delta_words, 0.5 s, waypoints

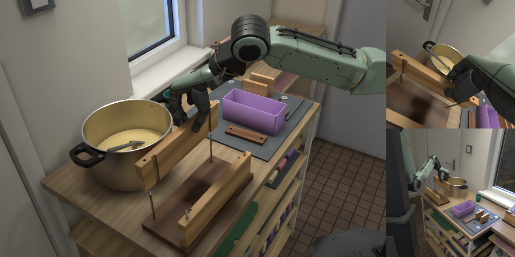R -29 494 681, -6 100 -5, -81 -2 59, 14, tips 20 39 148, 30 72 150, 8 72 149, -14 51 67. Base. Camera 703, -3 60 80, 100 4 0

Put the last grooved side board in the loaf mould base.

R down 7 near 1 tipaway 0 close 14t502527490i498486495m500487495r500499501 B500500500
